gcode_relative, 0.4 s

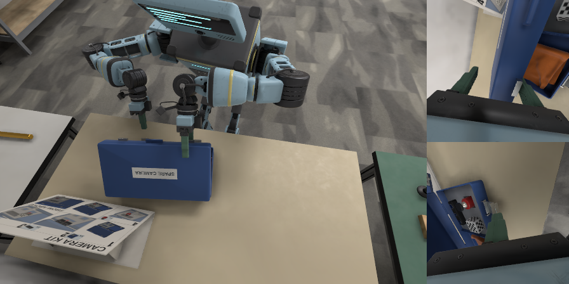R 497 -191 80, 48 16 -86, -82 -27 -51, 0. L 593 91 217, 65 20 -74, -70 -22 -68, 79. Base. Camera 852 303 823, -45 -20 -87, -36 93 -3

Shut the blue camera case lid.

T2 G91 G1 X-39.9 Y-12.3 Z-48.7 A0.4 B-0.9 C-0.1 S89.7
